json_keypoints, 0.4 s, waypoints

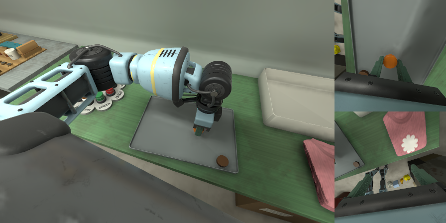R 394 -303 1083, 0 0 -100, 0 -100 0, 110. L 455 35 902, 0 0 -100, 99 13 0, 36. Base. Head 25 52. Camera 179 32 1314, 56 26 -78, 42 -91 0
{"right": {"points": [394.3, -303.1, 1203.2, 394.3, -237.9, 1083.2, 394.3, -367.9, 1083.1]}, "left": {"points": [455.0, 35.0, 1022.1, 483.0, 38.7, 902.2, 427.6, 31.3, 902.0]}, "base": [0.0, 0.0, 0.000], "head": [0.435, 0.902]}

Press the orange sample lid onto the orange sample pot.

{"right": {"points": [394.4, -302.8, 1203.1, 394.4, -237.8, 1083.1, 394.3, -367.8, 1083.1]}, "left": {"points": [464.0, 185.1, 1030.5, 487.1, 192.9, 910.6, 441.0, 179.4, 910.4]}}
